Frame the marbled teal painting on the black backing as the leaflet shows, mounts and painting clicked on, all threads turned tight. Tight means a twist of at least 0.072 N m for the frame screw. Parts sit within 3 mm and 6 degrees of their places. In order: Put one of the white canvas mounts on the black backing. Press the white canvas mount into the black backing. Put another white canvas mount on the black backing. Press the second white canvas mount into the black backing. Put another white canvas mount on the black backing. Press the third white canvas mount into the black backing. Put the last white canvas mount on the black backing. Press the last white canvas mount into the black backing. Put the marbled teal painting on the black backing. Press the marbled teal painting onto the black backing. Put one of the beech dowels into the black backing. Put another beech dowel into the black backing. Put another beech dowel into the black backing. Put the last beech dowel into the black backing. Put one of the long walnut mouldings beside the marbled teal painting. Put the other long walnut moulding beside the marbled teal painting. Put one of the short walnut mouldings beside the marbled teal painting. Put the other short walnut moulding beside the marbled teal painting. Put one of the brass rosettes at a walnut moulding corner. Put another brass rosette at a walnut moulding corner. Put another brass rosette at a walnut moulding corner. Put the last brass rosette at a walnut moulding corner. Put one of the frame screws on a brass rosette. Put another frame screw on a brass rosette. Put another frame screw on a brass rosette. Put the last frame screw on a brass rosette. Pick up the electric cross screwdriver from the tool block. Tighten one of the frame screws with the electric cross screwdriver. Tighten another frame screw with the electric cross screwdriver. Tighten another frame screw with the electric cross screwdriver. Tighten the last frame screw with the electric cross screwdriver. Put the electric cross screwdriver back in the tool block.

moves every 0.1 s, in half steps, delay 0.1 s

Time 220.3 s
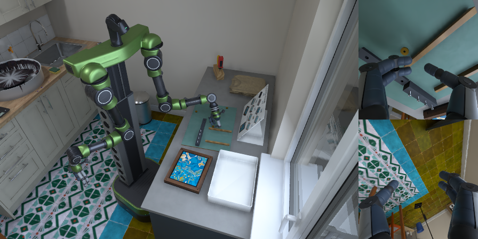C542 R335838488518594471575468443084t500449646i512550647m488550647e400793553 L560844619499600499548499412022t500520629i512481631m488481631e466794626

L566500637501474498500
L566500637503474499500
L566500637503474499500
L566500637503474499500
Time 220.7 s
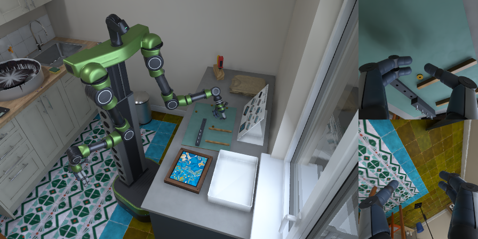C542 R335838488518594471575468443084t500449646i512550647m488550647e400793553 L569844638500600499559499419022t500520629i512481631m488481631e474792630

L566500637501474498500
L567500635501474498500
L565498634500474500500
L562498631503474499500
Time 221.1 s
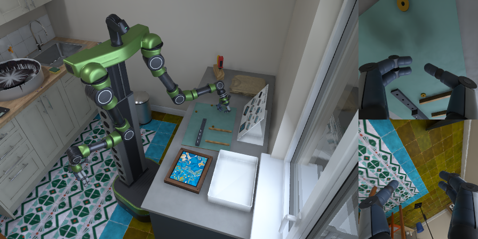C542 R335838489518594470575468443084t500449646i512550647m488550647e400793553 L580845659500600499570499428022t500520629i512481631m488481631e486787639

L554498616503476499500
L543498596503480499500
L528498562
hold
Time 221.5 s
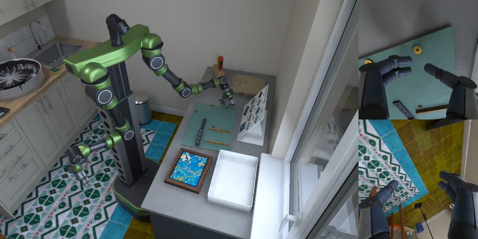C542 R335837489517594470575468443084t500449646i512550647m488550647e400793553 L589845678500600499578500438022t500520629i512481631m488481631e500778650

hold
L500496504
hold
L497498501
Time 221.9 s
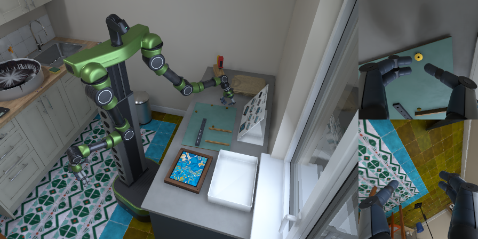C542 R335838488517594471575468443084t500449646i512550647m488550647e400793553 L590845680500600500579500439022t500520629i512481631m488481631e501777651

hold
hold
L497498496
L495498496
hold
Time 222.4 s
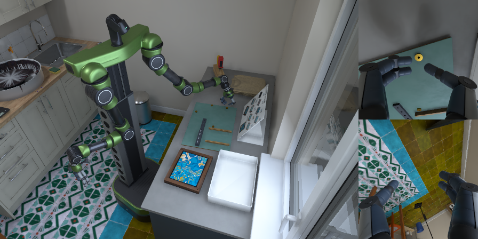C542 R335837489517594470575468443084t500449646i512550647m488550647e400793553 L590845679500600500579500439022t500520629i512481631m488481631e500777651

hold
L496496498
hold
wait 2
L497512501
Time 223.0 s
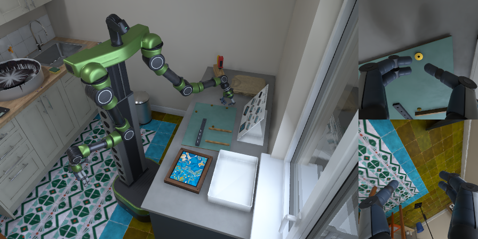C542 R335837489517594470575468443084t500449646i512550647m488550647e400793553 L590845679500600500579500439022t500520629i512481631m488481631e500777650

L499524502
L499536502500498500500
L500540500
L500536500
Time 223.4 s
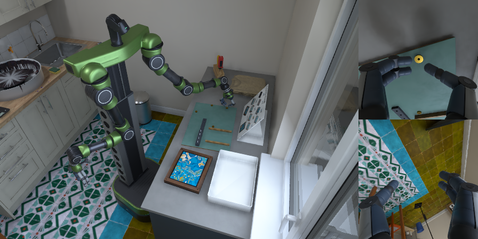C542 R335837489517594470575468443084t500449646i512550647m488550647e400793553 L590850679500600500579500439022t500520629i512481631m488481631e501776651

L498530499
hold
hold
hold
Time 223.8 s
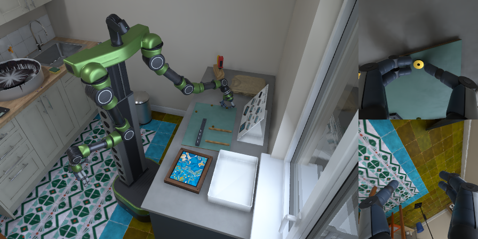C542 R335837489517594470575468443084t500449646i512550647m488550647e400793553 L590854679500600500579500439022t500520629i512481631m488481631e502776652

hold
Lt500496501i500505500m500505500
hold
Lt500495500i500505500m500505500
L498498499t500494500i500505500m500506500
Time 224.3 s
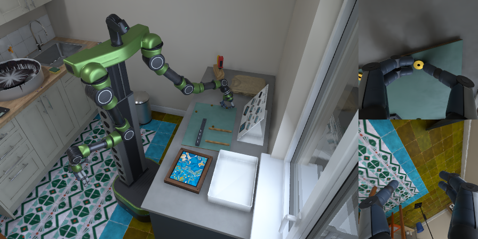C542 R335837489517594470575468443084t500449646i512550647m488550647e400793553 L590854679500600500579500439014t500516630i512485631m488485631e502776652

Lt500494500i500505500m500506500
Lt500495500i500505500m500506500
Lt500499499i500501499m500501499
Lt500498497i500503497m500503497
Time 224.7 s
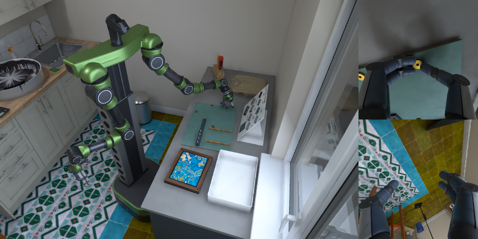C542 R335838489517594470575468443084t500449646i512550647m488550647e400793553 L590854679500600500579500439007t500512630i512488632m488488632e502775652

L498498499t500497497
L498490499i500503498m500503498
L498478499t500497499i500503499
L497466501
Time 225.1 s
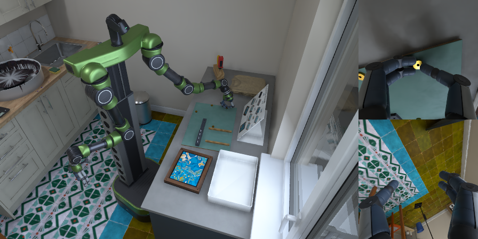C542 R335837489517594470575468443084t500449646i512550647m488550647e400793553 L590854679500600500579500439006t500512629i512488630m488488631e502776652

L497460501
L497466501
hold
hold
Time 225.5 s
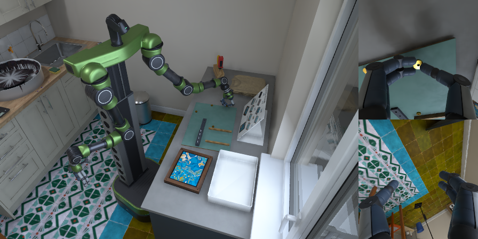C542 R335838489517594470575468443084t500449646i512550647m488550647e400793553 L590848680500600500579500439006t500512629i512488630m488489631e501777651

hold
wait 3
L487488472500508500500
L477480441500514500500
L464476403500518500500
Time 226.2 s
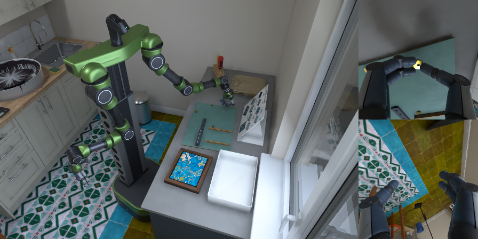C542 R335837489517594470575468443084t500449646i512550647m488550647e400793553 L589847678500600500578500438006t500512629i512488630m488489631e499778649

L455478379500518500500
L448484365500518500500
L447488360500516500500
L447490360498516499500
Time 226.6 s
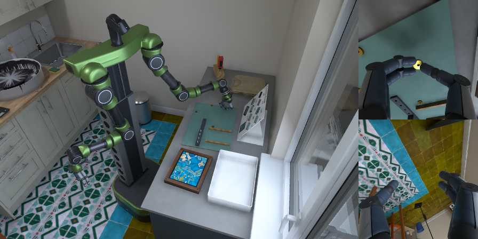C542 R335838488517594471575468443084t500449646i512550647m488550647e400793553 L583844660500600500572500431006t500512629i512488630m488489631e489786639

L446492357498514499500
L446492357498514499500
L446494355500514500500
L446494357499514502500
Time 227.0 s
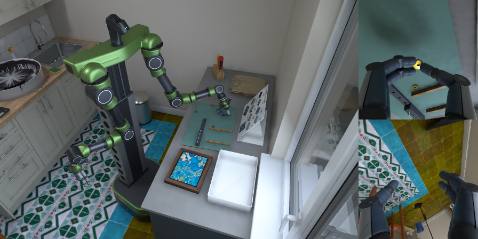C542 R335838489517594470575468443084t500449646i512550647m488550647e400793553 L575843638500600500566500425006t500512629i512488630m488489631e478791630

L446494357499512502500
L446494357497512501500
L446494357498514499500t500496497m500502499
L446494357498514499500
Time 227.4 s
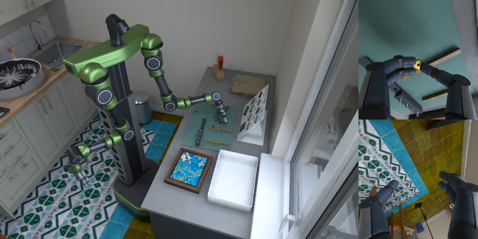C542 R335838488517594471575468443084t500449646i512550647m488550647e400793553 L567843615500600500561500421006t500512629i512488630m488489631e469794625

L446494357498514499500
L446494357500514500500
L446494357498516499500
L447494358497516501500
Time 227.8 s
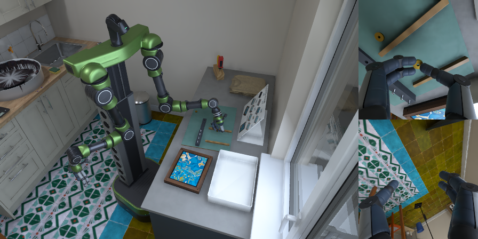C542 R335838488517594471575468443084t500449646i512550647m488550647e400793553 L558842593500600501555500416006t500511628i512488631m488488631e464795622

L447494358497516501500
L446494357499516502500
L446492357500516500500
L446492357498516499500
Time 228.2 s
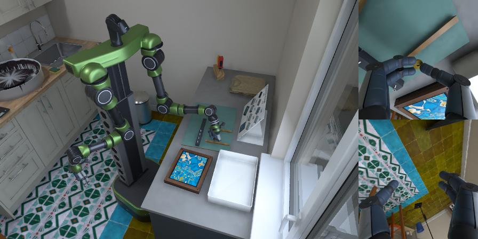C542 R335838488517594471575468443084t500449646i512550647m488550647e400793553 L550841570500600501547501412006t500511628i512488631m488488631e464794619

L447492358498516499500
L447492358498514499500
L447492358497514501500
L446492357497514501500
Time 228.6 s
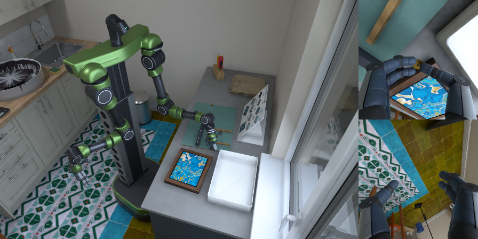C542 R334838488517594471575468443084t500449646i512550647m488550647e400793553 L542840548500600501540501408006t500511628i512488631m488488631e466793613

L446492357497514501500
L446492357498514499500
L447492358498514499500
L447492358500514500500
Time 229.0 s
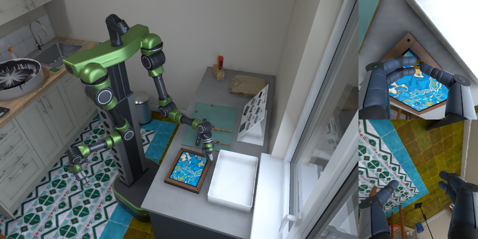C542 R334838488517594471575468443084t500449646i512550647m488550647e400793553 L535839528500600500534500406006t500511628i512488631m488488631e469792606

L447492358500514500500
L446494357500514500500
L446496357497514501500
L447496360497514501500
